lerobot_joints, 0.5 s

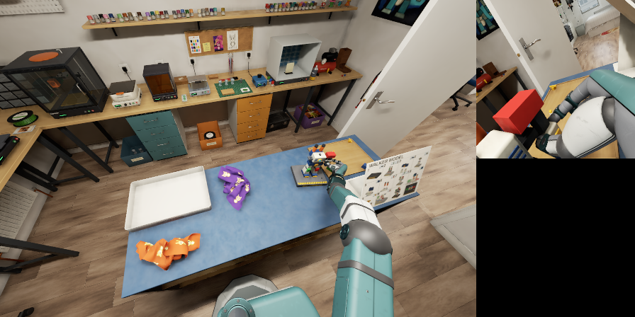R joints -49 80 54 -27 76, 588 665 968, 3 93 -37, 100 -3 2, 8, tips 16 30 125, 15 62 125, 7 44 63. Torso joints 743. Base. Head 77 52. Camera -43 247 1688, 14 60 -79, 98 -22 0
{"j1.pos": -49.1, "j2.pos": 79.9, "j3.pos": 54.0, "j4.pos": -27.5, "j5.pos": 75.7, "grip.pos": 9, "thumb_x.pos": 15.6, "thumb_y.pos": 30.2, "thumb_z.pos": 124.5, "index_x.pos": 15.4, "index_y.pos": 62.4, "index_z.pos": 125.1, "middle_x.pos": 6.8, "middle_y.pos": 44.4, "middle_z.pos": 63.1, "t1.pos": 743.1, "forward.pos": 0.0, "left.pos": 0.0, "turn_left.pos": 0.0, "pan.pos": 77.3, "tilt.pos": 51.9}

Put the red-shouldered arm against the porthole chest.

{"j1.pos": -49.4, "j2.pos": 80.9, "j3.pos": 52.4, "j4.pos": -26.7, "j5.pos": 76.0, "grip.pos": 0, "thumb_x.pos": 17.6, "thumb_y.pos": 42.3, "thumb_z.pos": 121.4, "index_x.pos": 17.2, "index_y.pos": 51.0, "index_z.pos": 121.4, "middle_x.pos": 6.8, "middle_y.pos": 44.5, "middle_z.pos": 63.1, "t1.pos": 743.1, "forward.pos": 0.0, "left.pos": 0.0, "turn_left.pos": 0.0, "pan.pos": 77.3, "tilt.pos": 51.9}
